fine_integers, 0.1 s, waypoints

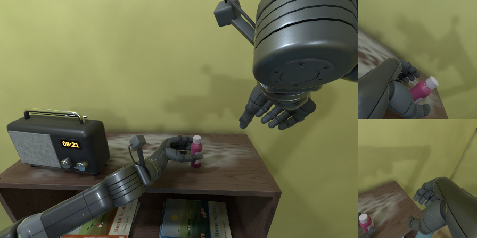R 430 -133 218, 47 18 -87, 55 -83 13, 36, tips 15 21 124, 21 72 125, 4 72 126, -13 73 121, -27 75 110. L 546 -22 62, 27 -95 -11, -96 -27 -2, 62, tips 16 -8 124, 21 -85 126, 4 -85 125, -12 -86 122, -28 -88 109. Camera 106 4 366, 90 4 -42, 4 -100 0
42960,-13267,21803,-28658,-9194,-8029,3609,1501,2125,12424,2085,7237,12532,379,7232,12576,-1252,7273,12122,-2750,7466,10962,54633,-2214,6157,15003,-11554,13582,6182,1551,-825,12386,2083,-8484,12565,383,-8528,12501,-1215,-8599,12177,-2782,-8805,10942

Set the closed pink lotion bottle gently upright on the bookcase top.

42963,-13292,21810,-28702,-9176,-7851,3595,1518,2133,12426,2081,7219,12529,267,7215,12530,-1250,7195,12117,-2745,7485,10961,53910,94,6805,15019,-11455,13532,6189,1559,-833,12389,2075,-8412,12486,388,-8549,12503,-1211,-8621,12178,-2785,-8802,10947
